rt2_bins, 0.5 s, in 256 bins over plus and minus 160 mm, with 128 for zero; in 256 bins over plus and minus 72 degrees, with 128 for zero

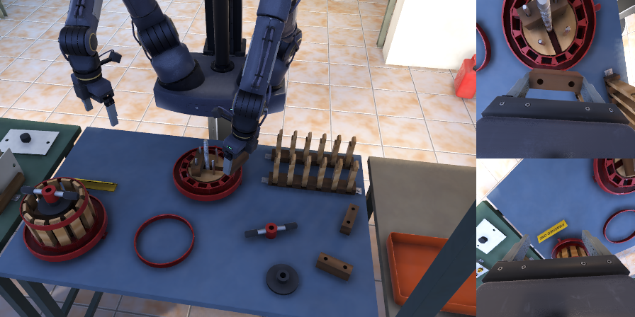R 393 -310 247, -1 0 -100, 56 83 -1, 100. L 438 79 124, -9 -13 -99, -83 55 0, 87. Base. Camera 1242 119 931, -71 -3 -70, -5 100 0

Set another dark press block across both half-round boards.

0 128 128 128 128 128 128 22 104 84 147 129 128 170 75 128 128 128
